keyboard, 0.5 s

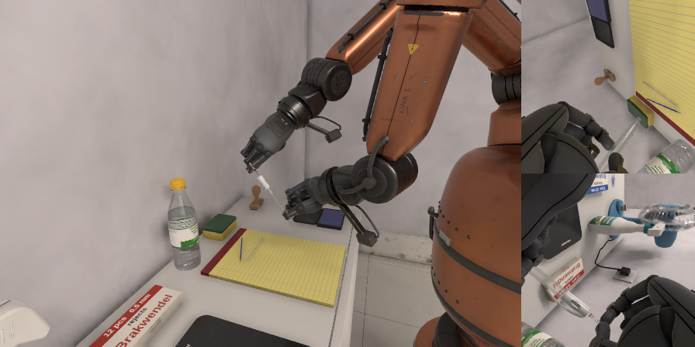R -24 167 523, -56 76 34, -44 8 -89, 0, tips 15 33 90, 16 44 92, 5 38 54, -9 36 48. L 34 253 506, -86 50 11, -19 -11 -98, 1, tips 15 -28 91, 15 -47 92, 6 -36 60, -9 -34 54. Camera 425, -1 32 95, 100 3 0

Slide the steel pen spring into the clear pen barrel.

R> d2 f4 thumb -1 -1 1 L> x1
